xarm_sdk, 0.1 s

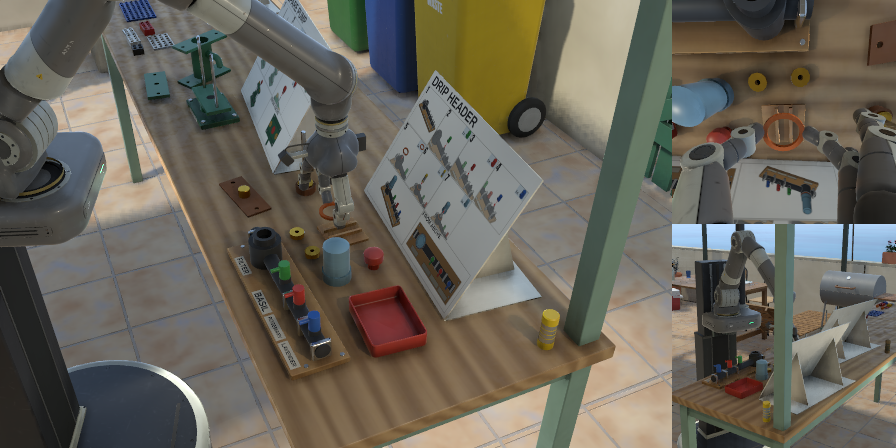R 626 -8 76, 0 2 -100, -28 96 2, 50, tips 0 -39 176, 30 98 175, 0 35 178, -30 98 175. Base. Camera 584 -1206 942, 3 80 -60, 100 -5 -1
arm.set_servo_cartesian([626.1, -8.4, 75.5, 178.9, 0.3, -164.0])
arm.set_gripper_position(281)
arm.move_thumb(0.0, -38.5, 175.6)
arm.move_index(30.3, 98.4, 175.1)
arm.move_middle(0.0, 35.2, 177.7)
arm.move_ring(-30.3, 98.0, 175.1)
base.move(0.0, 0.0, 0.0)

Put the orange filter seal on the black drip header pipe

arm.set_servo_cartesian([585.0, -31.9, 100.8, 178.8, 0.1, -176.6])
arm.set_gripper_position(199)
arm.move_thumb(0.0, -28.0, 173.6)
arm.move_index(30.3, 97.4, 175.7)
arm.move_middle(0.0, 18.7, 173.7)
arm.move_ring(-30.3, 95.0, 176.1)
